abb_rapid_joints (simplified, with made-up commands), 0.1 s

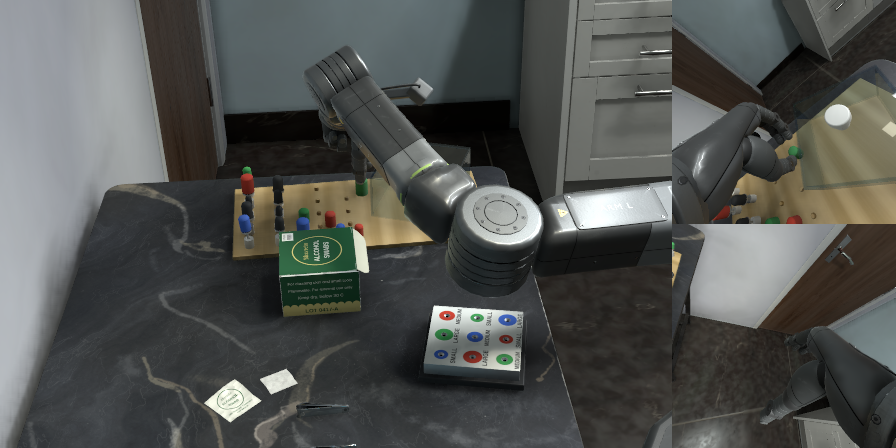R joints 152 39 -83 98 -89 97 -121, 565 -148 236, 0 0 -100, 100 0 0, 96, tips 15 -12 123, 21 106 124, 4 106 125, -13 107 122, -28 104 102. L joints 119 44 -75 76 110 -74 -35, 673 193 51, 2 -4 -100, -40 91 -5, 24, tips 15 -28 124, 24 -66 125, 7 -67 125, -10 -41 66, -21 -39 60. Torso joints 41. Camera 63 1330 796, 42 -73 -55, -88 -47 -5
T_ROB_R: MoveAbsJ [152.3,38.5,-82.5,97.9,-89.2,97.3,-120.6], v10, fine, tool0;
T_ROB_R: g_MoveTo 96.0;
T_ROB_R: Set_thumb [14.9,-12.0,123.1];
T_ROB_R: Set_index [21.1,105.6,124.2];
T_ROB_R: Set_middle [4.0,106.3,125.3];
T_ROB_R: Set_ring [-12.5,106.7,121.6];
T_ROB_R: Set_little [-28.1,104.3,102.2];
T_ROB_L: MoveAbsJ [118.5,44.0,-75.2,75.7,110.0,-73.6,-34.6], v10, fine, tool0;
T_ROB_L: g_MoveTo 23.6;
T_ROB_L: Set_thumb [14.8,-27.7,124.2];
T_ROB_L: Set_index [23.8,-65.9,125.3];
T_ROB_L: Set_middle [6.6,-66.7,125.1];
T_ROB_L: Set_ring [-9.8,-40.6,66.3];
T_ROB_L: Set_little [-21.4,-38.8,59.7];
Set_torso [41.3];

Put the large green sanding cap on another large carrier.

T_ROB_L: MoveAbsJ [117.4,44.5,-75.2,76.2,109.6,-72.7,-35.0], v60, fine, tool0;
T_ROB_L: g_MoveTo 23.8;
T_ROB_L: Set_thumb [14.9,-27.5,124.3];
T_ROB_L: Set_middle [6.5,-66.8,125.1];
T_ROB_L: Set_ring [-9.8,-40.7,66.3];
T_ROB_L: Set_little [-21.2,-38.8,59.8];
